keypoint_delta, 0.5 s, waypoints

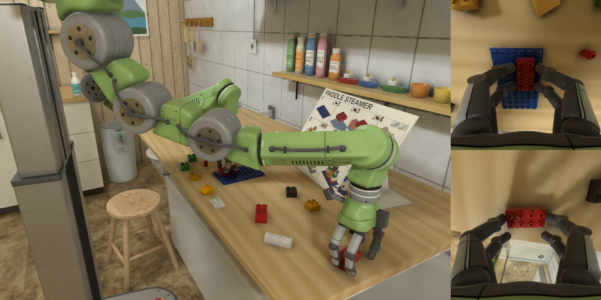R 269 478 576, 0 100 1, 78 0 63, 61, tips 18 -38 147, 18 39 147, -18 36 147, -18 -36 146. L -2 465 1039, 0 100 -1, -42 1 91, 32, tips 19 23 145, 18 -25 146, -18 -24 146, -18 23 146. Base. Camera 1360, -1 36 93, 100 2 0

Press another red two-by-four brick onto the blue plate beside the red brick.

R500501500497499497503499504t500499499i500501500m500491500r500509500 L482457593505501511495501490t500505501i500497501m500496501r500505501 B500500500
